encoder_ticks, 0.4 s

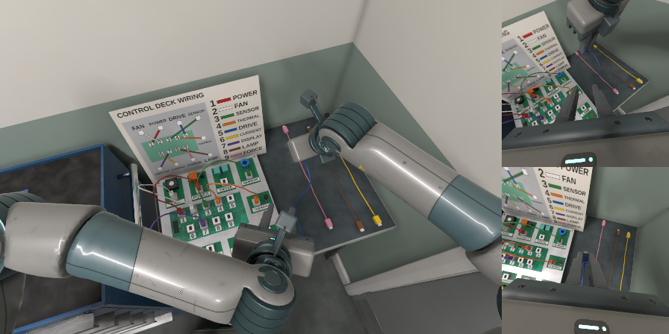R joints 124 54 -115 98 -81 65 24, 701 -336 231, 44 15 -89, 33 -94 0, 15. L joints 120 -14 -92 99 -109 83 102, 525 -272 260, 69 -20 -70, -27 -96 0, 35. Torso joints 590. Base. Camera 335 -225 805, 49 2 -87, -4 -100 -5
3463,2658,734,3168,1126,2783,2317,15,3410,1889,996,3178,809,2992,3211,35,590,0,0,2048

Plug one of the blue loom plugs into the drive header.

3597,2633,719,3171,1223,2993,2484,0,3410,1889,996,3178,809,2992,3211,35,590,0,0,2048
